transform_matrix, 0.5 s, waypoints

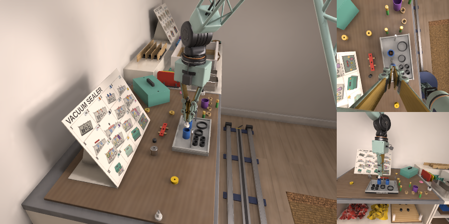R 468 -569 139, 0 1 -100, -97 24 0, 4. Base. Camera 387 225 674, 17 -82 -55, -97 -22 2
matrix: -0.244 -0.970 0.004 0.468 -0.970 0.244 0.009 -0.569 -0.010 -0.002 -1.000 0.139; gripper: 0.004
base: 0.000 0.000 0.000

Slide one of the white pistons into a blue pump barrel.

matrix: -0.243 -0.970 0.002 0.468 -0.970 0.243 0.001 -0.569 -0.001 -0.001 -1.000 0.126; gripper: 0.000
